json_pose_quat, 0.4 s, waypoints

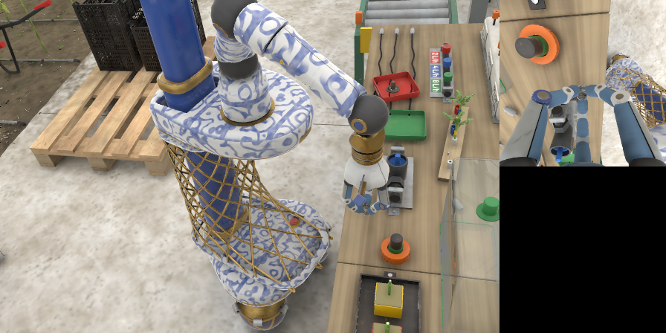R 526 -186 62, 0 0 -100, -98 21 0, 12, tips 0 -14 146, 12 7 146, -13 7 146. Base. Camera 841 -833 886, -51 52 -68, 80 59 -15
{"arm": {"position": [0.526, -0.186, 0.062], "rotation": [0.001, 0.630, -0.777, 0.001], "gripper": 0.012, "thumb": [0.000, -0.014, 0.146], "index": [0.012, 0.007, 0.146], "middle": [-0.013, 0.007, 0.146]}, "base": [0.000, 0.000, 0.000]}

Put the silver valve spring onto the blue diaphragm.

{"arm": {"position": [0.526, -0.152, 0.132], "rotation": [0.001, 0.649, -0.761, 0.002], "gripper": 0.000, "thumb": [0.000, -0.005, 0.142], "index": [-0.001, 0.000, 0.139], "middle": [-0.002, 0.001, 0.140]}}
